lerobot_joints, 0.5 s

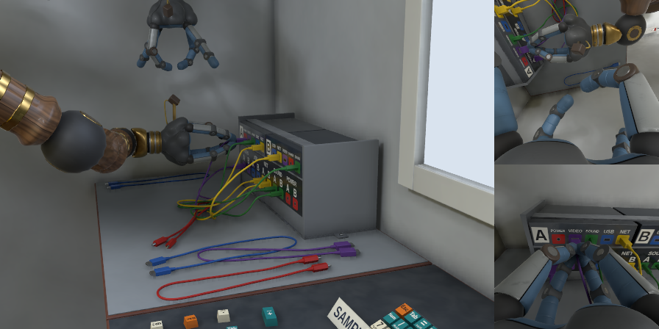R joints -12 51 -83 70 -37 -84 -130, 797 265 951, 100 -5 -5, -7 -74 -67, 1, tips 0 -9 180, 9 0 180, 0 11 181, -11 0 179. L joints -43 94 80 103 -96 -98 -29, 674 327 1140, 0 0 -100, -85 -53 0, 23, tips 0 22 163, 146 0 158, 0 -21 162, -144 0 159. Torso joints 342. Base. Camera 460 -1056 1209, 27 93 -23, 96 -29 -3
{"right_j1.pos": -11.6, "right_j2.pos": 51.3, "right_j3.pos": -82.5, "right_j4.pos": 69.8, "right_j5.pos": -37.0, "right_j6.pos": -84.1, "right_j7.pos": -130.2, "right_grip.pos": 0, "right_thumb_x.pos": 0.0, "right_thumb_y.pos": -8.9, "right_thumb_z.pos": 180.3, "right_index_x.pos": 8.9, "right_index_y.pos": 0.3, "right_index_z.pos": 180.3, "right_middle_x.pos": 0.0, "right_middle_y.pos": 11.2, "right_middle_z.pos": 180.7, "right_ring_x.pos": -11.4, "right_ring_y.pos": -0.2, "right_ring_z.pos": 179.3, "left_j1.pos": -42.7, "left_j2.pos": 94.4, "left_j3.pos": 80.0, "left_j4.pos": 103.3, "left_j5.pos": -96.5, "left_j6.pos": -97.7, "left_j7.pos": -29.4, "left_grip.pos": 12, "left_thumb_x.pos": 0.0, "left_thumb_y.pos": 21.7, "left_thumb_z.pos": 163.0, "left_index_x.pos": 145.9, "left_index_y.pos": -0.1, "left_index_z.pos": 157.6, "left_middle_x.pos": -0.2, "left_middle_y.pos": -21.2, "left_middle_z.pos": 162.5, "left_ring_x.pos": -144.1, "left_ring_y.pos": 0.0, "left_ring_z.pos": 159.4, "t1.pos": 342.3, "forward.pos": 0.0, "left.pos": 0.0, "turn_left.pos": 0.0}

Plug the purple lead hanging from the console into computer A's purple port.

{"right_j1.pos": -11.8, "right_j2.pos": 51.8, "right_j3.pos": -82.1, "right_j4.pos": 68.3, "right_j5.pos": -36.7, "right_j6.pos": -82.8, "right_j7.pos": -129.7, "right_grip.pos": 0, "right_thumb_x.pos": 0.0, "right_thumb_y.pos": 5.0, "right_thumb_z.pos": 172.3, "right_index_x.pos": -10.0, "right_index_y.pos": 0.2, "right_index_z.pos": 169.2, "right_middle_x.pos": -0.3, "right_middle_y.pos": -8.8, "right_middle_z.pos": 168.8, "right_ring_x.pos": 5.3, "right_ring_y.pos": 0.1, "right_ring_z.pos": 169.2, "left_j1.pos": -42.5, "left_j2.pos": 94.3, "left_j3.pos": 80.1, "left_j4.pos": 103.0, "left_j5.pos": -96.4, "left_j6.pos": -97.7, "left_j7.pos": -29.3, "left_grip.pos": 12, "left_thumb_x.pos": 0.0, "left_thumb_y.pos": 21.9, "left_thumb_z.pos": 163.1, "left_index_x.pos": 146.5, "left_index_y.pos": -0.2, "left_index_z.pos": 157.6, "left_middle_x.pos": -0.2, "left_middle_y.pos": -21.5, "left_middle_z.pos": 162.6, "left_ring_x.pos": -146.2, "left_ring_y.pos": 0.0, "left_ring_z.pos": 157.8, "t1.pos": 342.2, "forward.pos": -0.3, "left.pos": 0.0, "turn_left.pos": 0.0}
